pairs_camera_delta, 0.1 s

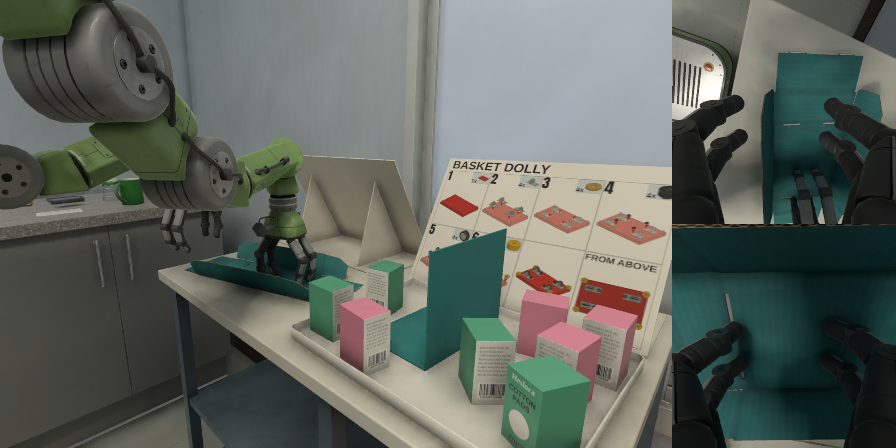R -111 114 856, 1 97 24, -87 -10 48, 73, tips 18 -44 146, 18 44 146, -18 44 146, -18 -44 147. L -324 34 888, 8 94 34, 47 -33 81, 72, tips 18 44 147, 18 -44 147, -18 -44 147, -18 44 147. Base. Camera 320, -1 -97 -23

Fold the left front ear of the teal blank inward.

R: position x=-1 y=+7 z=-2 rotation rx=-0.4 ry=-0.4 rz=+0.0 grip=-2 thumb thumb_x=+0 thumb_y=+0 thumb_z=+0 index index_x=+0 index_y=-2 index_z=+1 middle middle_x=+0 middle_y=+0 middle_z=+0 ring ring_x=+0 ring_y=-1 ring_z=+1 | L: position x=+1 y=+1 z=+1 grip=-1 thumb thumb_x=+0 thumb_y=+0 thumb_z=+0 index index_x=+0 index_y=+0 index_z=+0 middle middle_x=+0 middle_y=+0 middle_z=+0 ring ring_x=+0 ring_y=+0 ring_z=+0 | base forward=+0 left=+0 turn_left=+0.0
